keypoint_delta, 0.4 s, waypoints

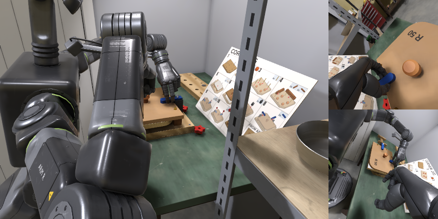R -76 268 515, 0 100 0, 5 0 100, 35, tips 15 12 124, 15 81 125, 6 43 75, -10 40 67, -21 39 59. L 18 392 836, 18 98 5, -30 1 95, 19, tips 16 -28 124, 23 -62 126, 7 -62 125, -10 -43 56, -21 -38 54. Base. Camera 492, 0 47 88, 100 -1 0

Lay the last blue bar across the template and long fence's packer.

R500500500500500505500500496t500500500m500500500r500500500l501499500 L500498500498500505501500496t500503500i500497500m500497500r500501500l501500500
